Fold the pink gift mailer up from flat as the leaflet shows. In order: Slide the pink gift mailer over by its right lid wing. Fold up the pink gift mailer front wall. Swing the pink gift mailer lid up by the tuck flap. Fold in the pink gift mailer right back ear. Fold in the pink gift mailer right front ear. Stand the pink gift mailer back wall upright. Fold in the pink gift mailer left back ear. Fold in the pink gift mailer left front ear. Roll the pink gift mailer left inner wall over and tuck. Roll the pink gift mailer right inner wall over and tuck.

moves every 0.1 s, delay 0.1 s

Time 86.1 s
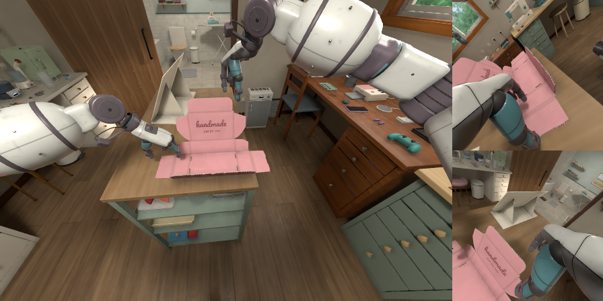C545 R508563394495599487456509589058t521504653i522611654m508554592e617534319 L438611360492598516401493491058t521496653i522389655m509445593e341556271 E494546

R566512501508482510500e552522454 L554502496503502500500
R560516499507484509500 L548507495503501500500
R551524497506486507500 L537513496502501500500
R536535495504490505500 L520520498
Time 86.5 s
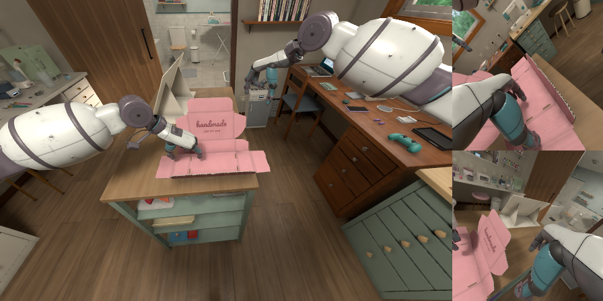C545 R533567394484599497435492575058t521504653i521611654m508554593e638543300 L460612358492598520400493493058t521496653i521389655m509445593e349559282 E494546

R524544492502494503500 L505522500
R512553489500497502500e514516479 L499520500
R506557488e510514483 L499514500
R504558488e507513487 L500510500
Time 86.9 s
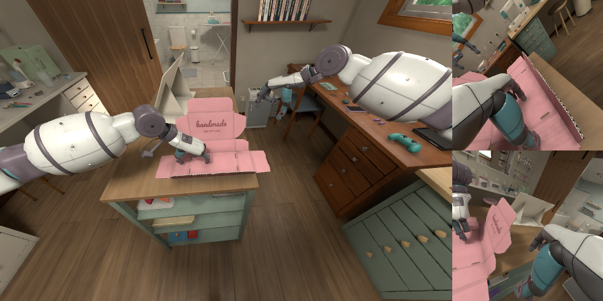C545 R544583390479598499428485568058t521504653i521611654m508554593e647550288 L465620357492598520400493494058t521496653i521389655m509445593e352563284 E494546

R503553489500500500500e506514488 L499511500
R502539493
R501524497
R501510500 Li502498500
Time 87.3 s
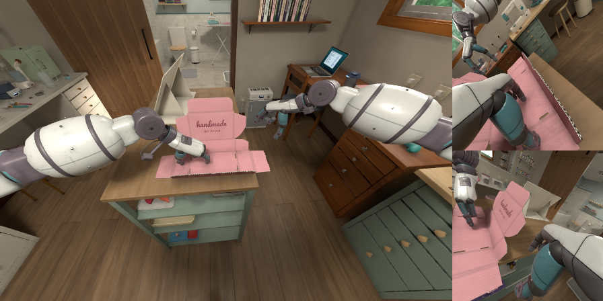C545 R545604386479598499428485568058t521504653i521611654m508554593e649556284 L465620358495598521400496494058t521496653i520390654m509445593e351564283 E494546

R500505500 Li502497501
hold
Li502497501
Li502496500
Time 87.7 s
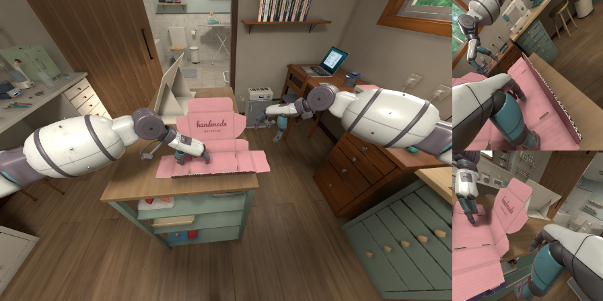C545 R545606386479598499428485568058t521504653i521611654m508554593e649557283 L465620358495598521400496494058t521496653i521390655m509445593e351564283 E494546

hold
R501500502
Li502496500
R502500501 Li502495500
R501501501 Li503495500
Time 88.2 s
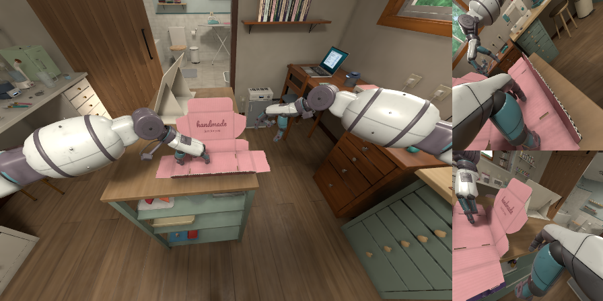C545 R546606386479598499428485568058t521504653i521611654m508554593e650556283 L465620358495598521400497494058t521496653i521390655m509445593e351564283 E494546

hold
hold
R498504500
R494507498 Li502494499
R487513494
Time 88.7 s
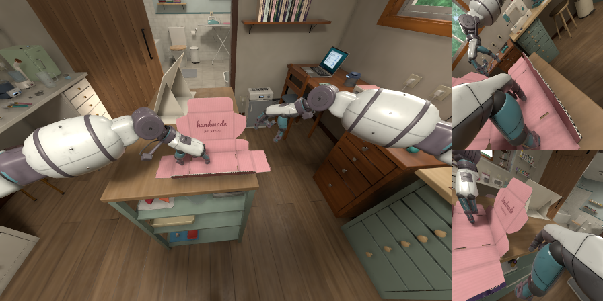C545 R545607385479598499428485568058t521504653i521611654m508554593e650556283 L465620358495598521400497494058t521496653i522389655m509445593e351564283 E494546

R481519490
R477523487
R477524486
R480520482
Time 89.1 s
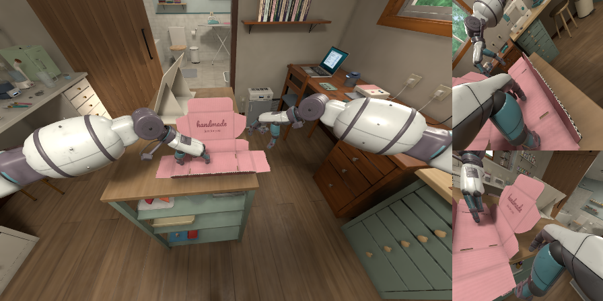C545 R538614381479598499428485568058t521504653i521611654m508554593e648559284 L465620358495598521400497494058t521496653i522389654m509445593e351564283 E494546

R486513478
R492505475e507496491
R495500474 Li502494501
R493497475
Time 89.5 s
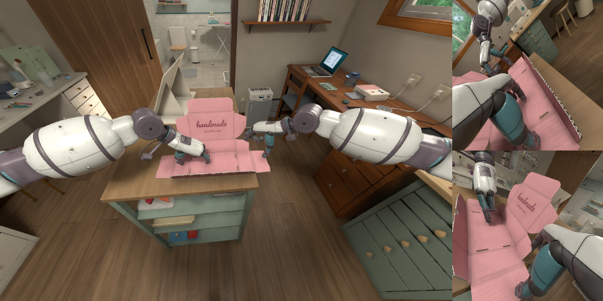C545 R532618372479598500428485568058t521504653i521612654m508554593e649561283 L465621358495598521400497494058t521496653i522389654m509445593e351564283 E494546

R488497477
R481497482
R476498488 Li502493499
R473500494
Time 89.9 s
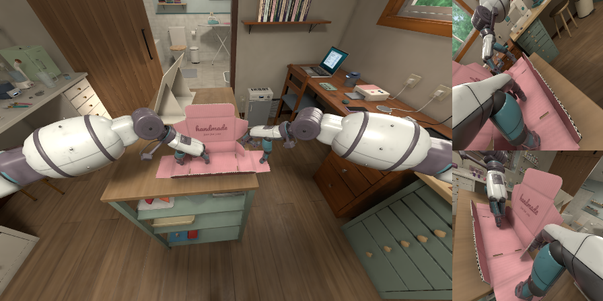C545 R526616363479598499428485568058t521504653i521611654m508554593e650560280 L465620358495598521400497494058t521496653i521389655m509445593e351564283 E494546

R472501499
R473503505 L501510500
R475504510i501502500e482507521 Li502493499
R483503510
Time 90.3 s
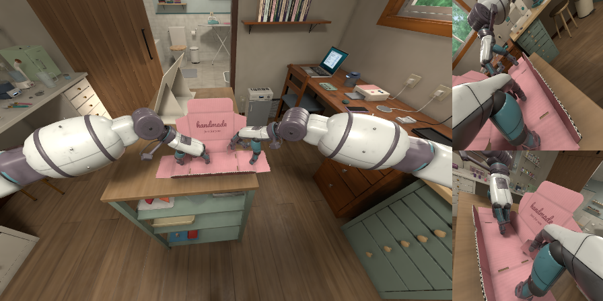C545 R515616363479598499428485568057t521504653i521610654m508554593e645564287 L465621358495598521400497494058t521496653i521389655m509445593e351564283 E494546

R493502506
hold
Ri500502500
hold
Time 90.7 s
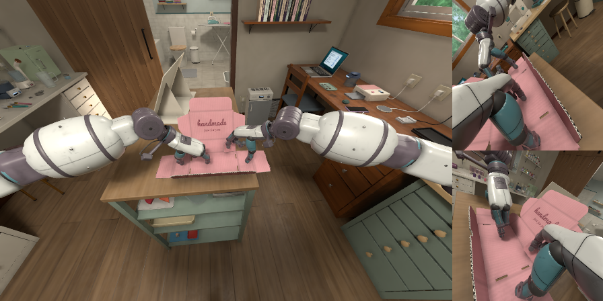C545 R512617365479598499428485568058t521504653i522612655m508554593e642565291 L465620358495598521400497494058t521496653i522389654m509445593e351564283 E494546

R500501502
Li501493500
hold
hold
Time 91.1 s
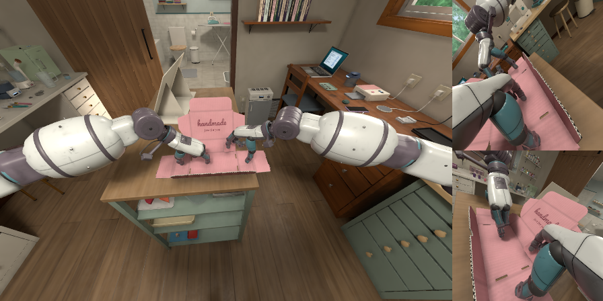C545 R512617365479598499428485568058t521504653i522612655m508554593e642565291 L465620358495598521400497494058t521496653i521389655m509445593e351564283 E494546

Ri499501500 Li502492500
hold
Ri499500500
hold
Li502492499
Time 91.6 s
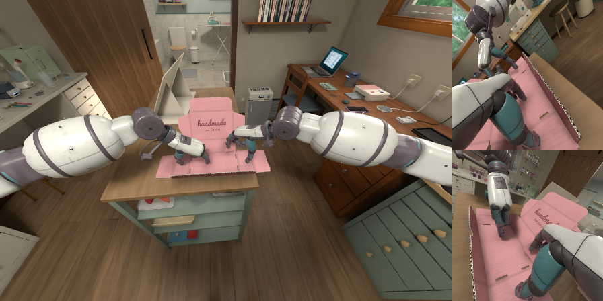C545 R512617365479598499428485568058t521504653i521612655m508554593e642565291 L465620358495598521400497494058t521496653i521389655m509445593e351564283 E494546

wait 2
R506501498
R514499493
R526499493
R535499496 Li502492499
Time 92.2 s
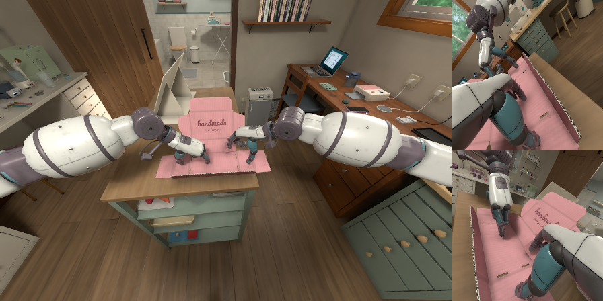C545 R515616363479598499428485568058t521504653i521612655m508554593e644564289 L465620358495598521400497494058t521496653i521389655m509445593e351564282 E494546

R539500493
R537502485
R533504474
R530504466
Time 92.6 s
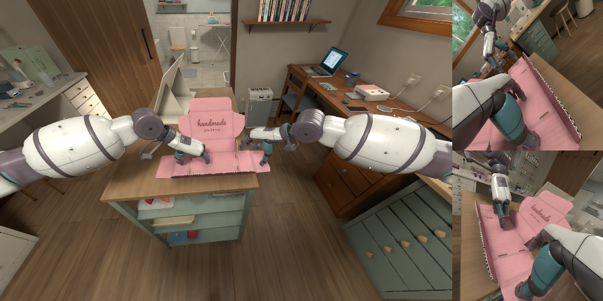C545 R528616359479598500428485568058t521504653i521612655m508554593e653559277 L465620358495598521400497494058t521496653i521389655m509445593e351564282 E494546

R530503463
R531503463
R525502461
R516502458
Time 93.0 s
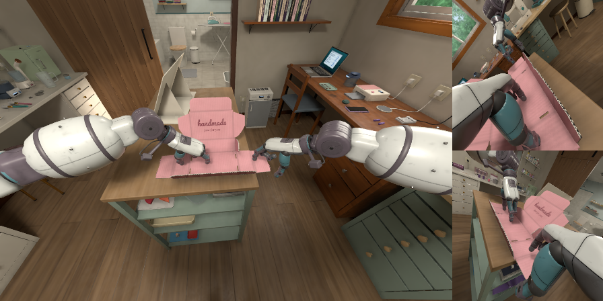C545 R540617344479598500428485568058t521504653i521612655m508554593e662552260 L465620358495598521400497494058t521496653i521389654m509445593e351564283 E494546

R504502459
R495502465499499500500 Li501491499
R493502478
R496501492
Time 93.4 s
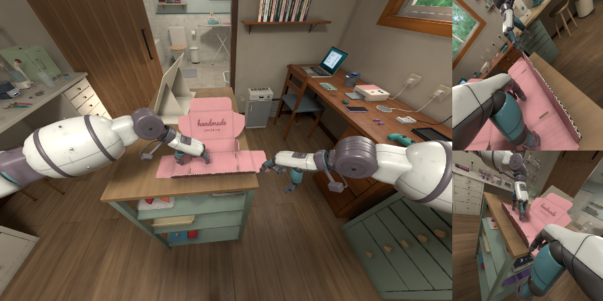C545 R543617327479598500428485568058t521504653i521612655m508554593e666545248 L465620358495598521400496494058t521496653i521388654m509445593e351564283 E494546

hold
hold
R489502505
R478503508e491513525 Li502492500
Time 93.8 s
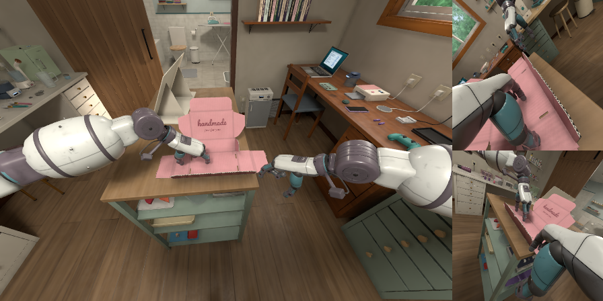C545 R542617324479598499428485567058t521504653i521612655m508554593e666545247 L465620358495598521400496494059t521496653i521388654m509445593e351564283 E494546

R478504516
R486502524 Li503495500
R490500526 Li502496500
R489497526
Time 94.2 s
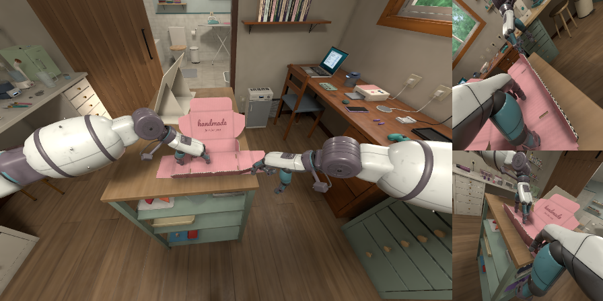C545 R535618330479598499427485567058t521504653i521611655m508554593e663551257 L465621358495598521400497494060t521496653i521386655m509445593e351564283 E494546

R485496523 Li502497500
R480497519i500501499
R475498513i501501499
R473498507 Li502497499
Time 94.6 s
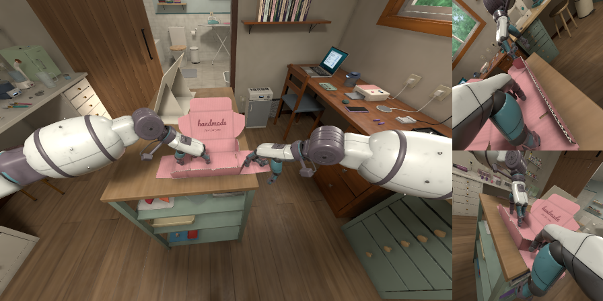C545 R529617339479598499427485567057t521504653i521610655m508554593e658556267 L465621358495598521400497494059t521496653i521387655m509445593e351564283 E494546

R472500500
R474502494i500502500 Li502498500
R478503490 Li502499500
R484503489i500502501e493506509 Li502499501
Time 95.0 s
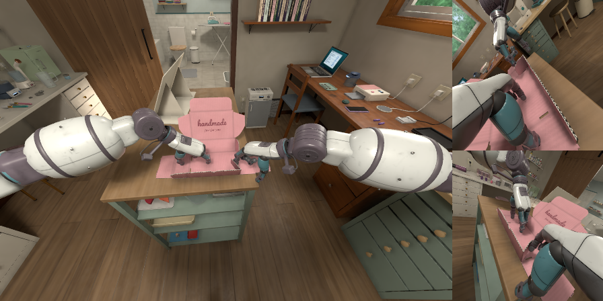C545 R518616339479598499427485567058t521504653i522611654m508554593e653562275 L465621358495598521400497494059t521496653i521386654m509445593e351564283 E494546

R491503493
Li502500501
R500501501500500500500
Ri500499500
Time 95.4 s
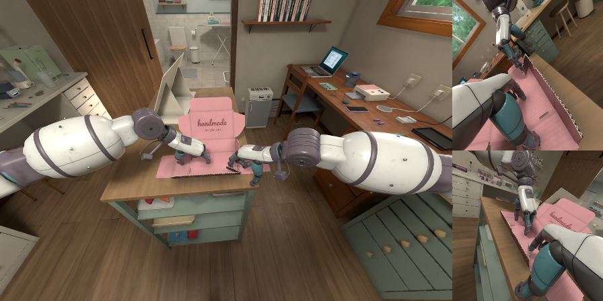C545 R513617336479598499428485567059t521504653i521613655m508554593e651563278 L465620358495598521400497494059t521496653i521387654m509445593e351564283 E494546

Li502500500
Li502501500
hold
Ri500499500
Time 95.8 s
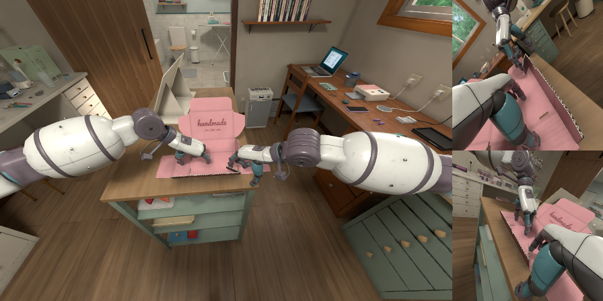C545 R513617336479598499428485567058t521504653i521612655m508554593e651563278 L465621358495598521400497494059t521496653i521387654m509445593e351564283 E494546

Li502502501
hold
Ri501499500
Li503502501
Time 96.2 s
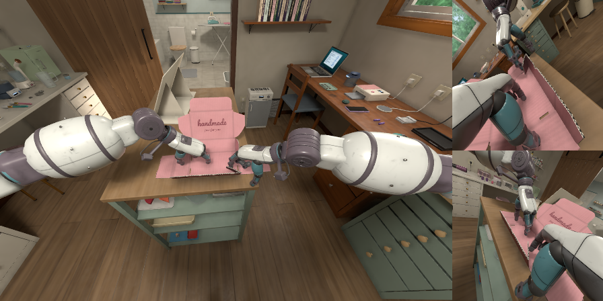C545 R513617336479598499428485567058t521504653i521612655m508554593e651563278 L466620358495598521400497494059t521496653i521387654m509445593e351564283 E494546

hold
hold
Li502503501
R502500502
R511499508
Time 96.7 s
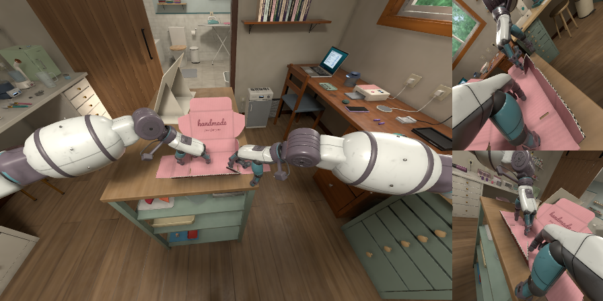C545 R513617336479598499428485567058t521504653i522612655m508554593e651563278 L466620358495598521400497494059t521496653i521388654m509445593e351564283 E494546

R523498515
R534498515i499499499
R539499512i499500500
R538499516
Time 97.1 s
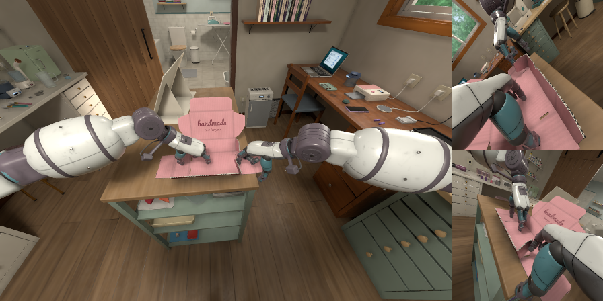C545 R524616340479598499428485567058t521504653i522611654m508554593e655559273 L466620358496598521400497494059t521496653i521388655m509445593e351564283 E494546

R534497524 Li502503501
R525496527497504502500 Li503503501
R516495523495508506500
R509494519491515511500
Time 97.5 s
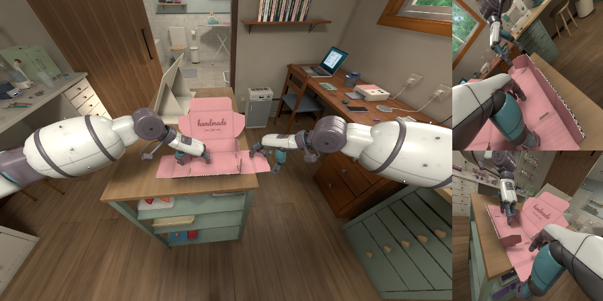C545 R536614349477597498430485570058t521504653i521612655m508554593e659554266 L466620358496598521400497494059t521496653i521388655m509445593e351564283 E494546

R506491518488521515500e504495493 Li503504501
R503491516486523517500
R501491514487523517500
R500493512487522516500
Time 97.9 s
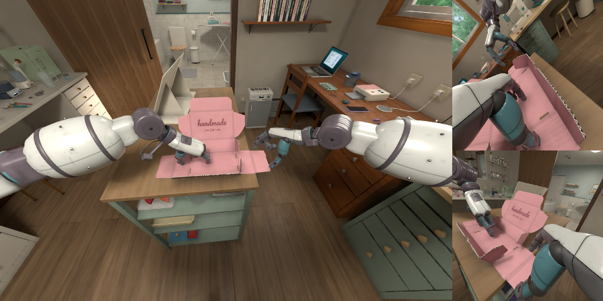C545 R537610355455589492456486589058t521504653i521612655m508554593e660553263 L466620358496598522400497494059t521496653i522388655m509445593e351564283 E494546

R500492512488522516500
R500493512488522516500
R500494511489520515500
R500496508493513510500
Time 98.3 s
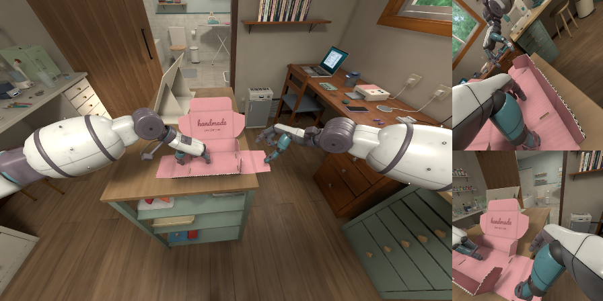C545 R537606359434575494487496599058t521504653i521612655m508554593e661553261 L466620358496598522400497494059t521496653i522388655m509445593e351564283 E494546

hold
Li502504500
hold
hold
Rt500494501i501508498m500502506
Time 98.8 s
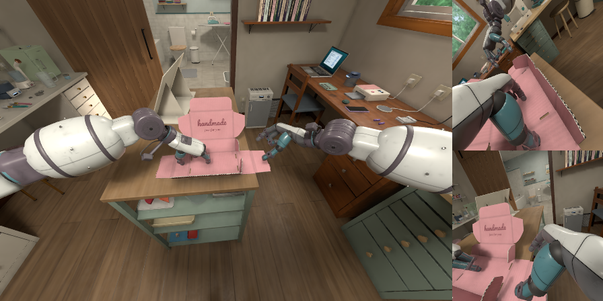C545 R536605361429571497495500600058t521504653i521612655m508554593e661554260 L466620358496598521400497494059t521496653i521388654m509445593e351564283 E494546

Rt499479498i503524492m499515528
Rt498464489i506534486m497557546
Rt501461480i508539479m498588536
Rt501472481i506526483m499583513 Li502505501
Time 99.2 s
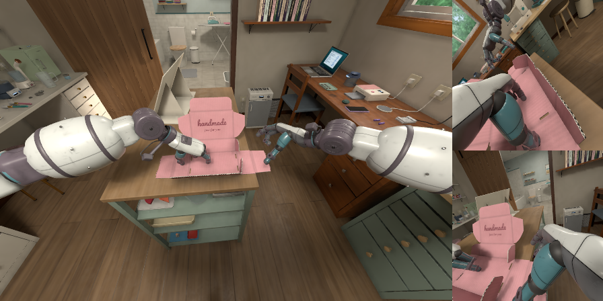C545 R536605361429571497495499600113t520478648i525639645m507585633e661554260 L466620358496598521400497494059t521496653i521388654m509445593e351564283 E494546

Rt500484486i503515489m500550495
Rt500492491m500523492
Rm500512495
Rm500507496 Li503505502
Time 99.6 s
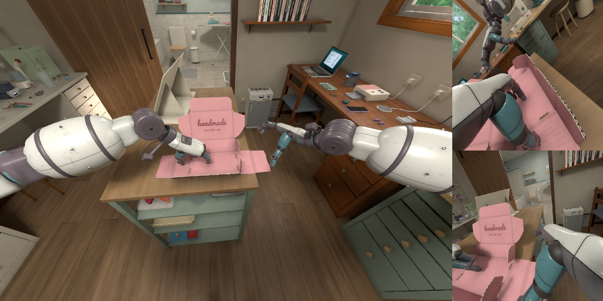C545 R536605361429571497495499600119t521456631i530660631m506655634e661554260 L466620358495598521400497494059t521496653i521388654m509445593e351564283 E494546

R499502501499500501500
R496505502499499503500t500499500m500501499
R491509503499498506500
R483517505498496511500
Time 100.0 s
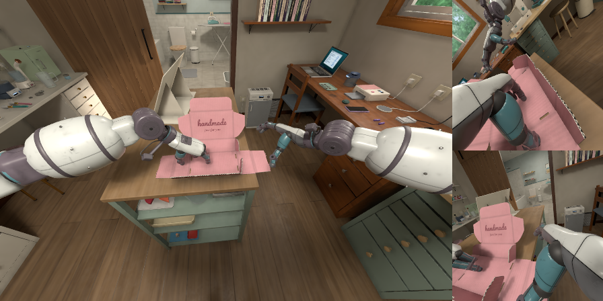C545 R535606361428569496494500600119t521456630i530660631m506660631e661555260 L466620358496598522400497494058t521496653i521388655m509445593e351564283 E494546

R477523507497494515500 Li503505500
R476525508497494516500
R479521508498495515500e486532511
R480519506498496513500
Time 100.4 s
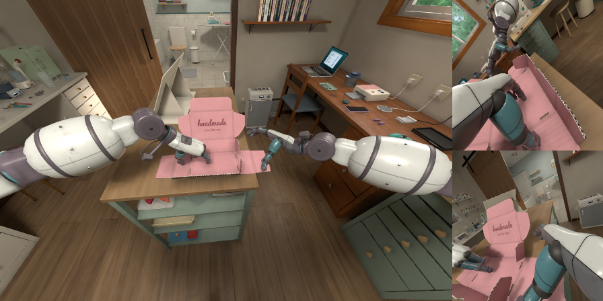C545 R526613363416553488486501599119t521455630i530660631m506660631e657562266 L466620358496598521400497494058t521496653i522389655m509445593e351564283 E494546

R478518504499497511500
R476515503499498508500
R476512501
R478508499
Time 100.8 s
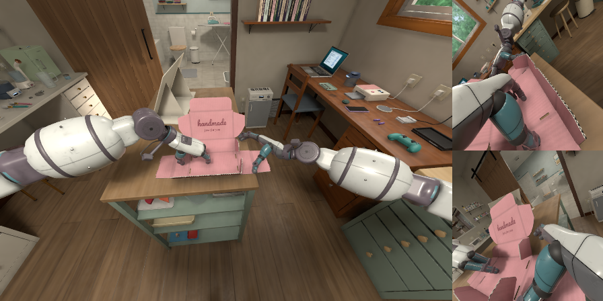C545 R517619365410541484482500598119t521455630i530660631m506660631e651577268 L466621358496598521400497494058t521496653i522389654m509445593e351564283 E494546

R483506496500501500500e496495511
R489504494500502500500e500488509
R495502492500503500500e504480508 Li502505501
R496501490e505484504
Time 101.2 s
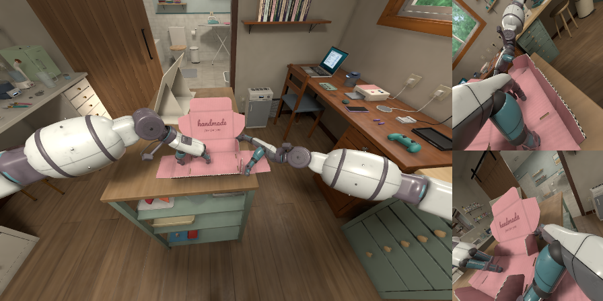C545 R511621363410541485484500599119t521455630i530660631m506660631e649577273 L466621358496598521400497494058t521496653i522388654m509445593e351564283 E494546

R495501491500502500500e502502496
R494501494500503500500
R496501498500505500500i501499500e497530482
R495500500500507500500e494536479
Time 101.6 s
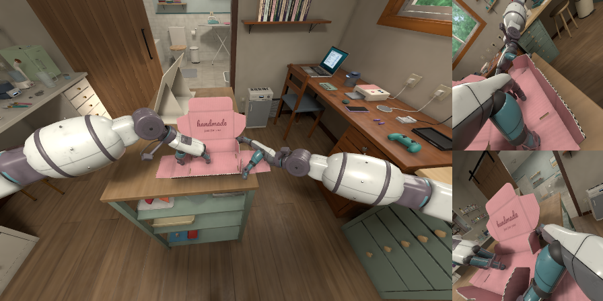C545 R509621359409541489488500599119t521455630i529660630m506660631e650576272 L466620358496598521400497494059t521496653i521388654m509445593e351564283 E494546

R496501501500508500500e491538478
Re493526485
hold
Rt501501500
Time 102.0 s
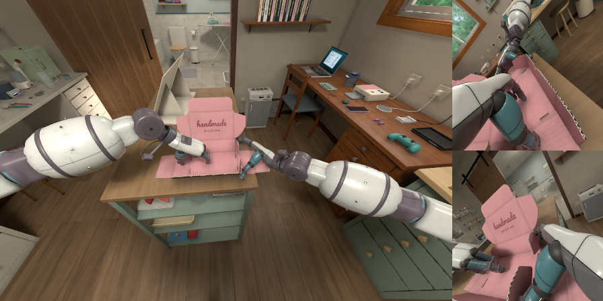C545 R508621360409541495495500600119t520455630i530659630m506660631e647588265 L466621358495598522400497494058t521496653i521389655m509445593e351564283 E494546

Rt502501500
Rt502503501i500498502m500498502 Lt500497500i501504500
R498501501t501507505i500495506m500495506 Lt500499500i500501500
R497501501t501509510i500492509m500491509 Lt501492501i501508501m500500499
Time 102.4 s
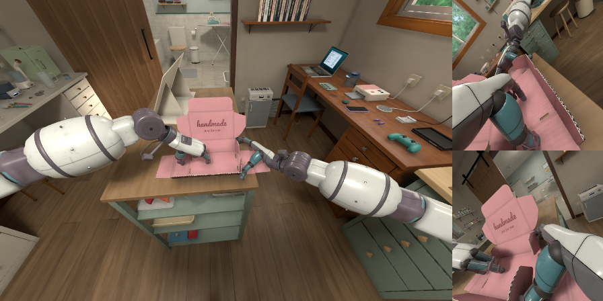C545 R508621360409541495495500600119t520456630i530659631m506659632e647588264 L466621358495598521400497494057t521495653i521389654m509445593e351564283 E494546

R496501500t501512511i500501499m500489510 Lt501483500i502518501m500501496
R495501500t501512510m500489509 Lt501474498i503527499
R497501501t501511507m500489508 Lt501476497i504528498m500500496
R499501502t501502503m500489508 Lt499511500i501495500m500500503
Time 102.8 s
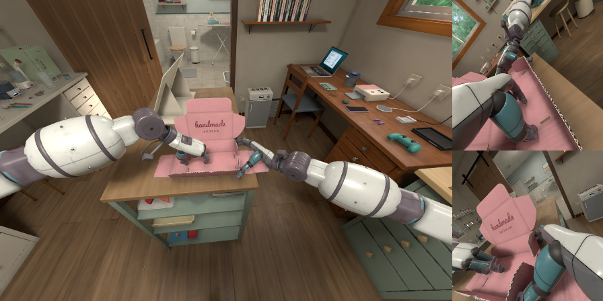C545 R507620359409541495495500600119t521466640i530658632m506647644e647589264 L466620358495598522400497494030t522475653i521402655m509446590e351564283 E494546

R501500502t501495495m500488507 Li500486500
R501500501m500488507 Li500481500m500500504
R501500501t500497497i500499500m500500499 Li501481500
R501501500t500508505i499495503m500497499 Li501481500
